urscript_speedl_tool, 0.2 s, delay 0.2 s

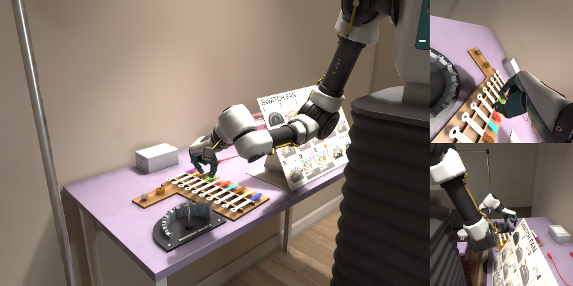R -30 416 903, 9 94 33, -83 -11 54, 8, tips 15 31 124, 15 64 125, 6 44 75, -10 40 66, -22 39 60. Base. Camera 508, 0 34 94, 100 1 0

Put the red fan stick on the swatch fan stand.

speedl(in_tool([-0.076, 0.001, 0.099, 0.18, 0.02, 0.22]), a=5)
rq_move(255)
set_thumb([0.001, 0.002, -0.004])
set_index([0.001, -0.004, -0.004])
set_middle([0.000, 0.000, 0.000])
set_ring([0.000, 0.001, 0.003])
set_little([-0.004, 0.000, 0.005])
set_base([0.000, 0.000, 0.00])
